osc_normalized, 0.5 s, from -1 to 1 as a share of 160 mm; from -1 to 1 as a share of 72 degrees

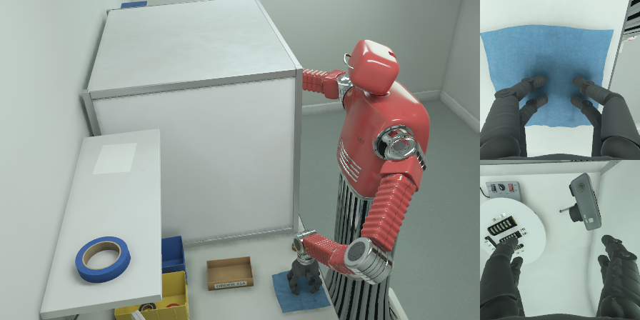R 476 -261 314, 0 0 -100, 0 100 0, 126, tips 18 -74 147, 18 74 147, -18 74 147, -18 -74 147. L 324 237 3, 1 0 -100, -100 5 -1, 40, tips 18 27 146, 18 -29 146, -18 -28 146, -18 27 146. Camera 648 1299 1365, -9 -81 -58, -99 15 -5

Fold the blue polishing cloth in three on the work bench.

[0.000, 0.000, 0.000, 0.000, 0.000, 0.000, -1.00, 0.000, 0.000, 0.000, 0.000, 0.000, 0.000, 0.000, 0.000, 0.000, 0.000, 0.000, 0.000, 0.000, 0.000, 0.000, 0.000, 0.000, 0.000, 0.79, 0.000, -0.037, 0.002, 0.000, 0.030, 0.001, 0.000, 0.030, -0.001, 0.000, -0.029, 0.001]
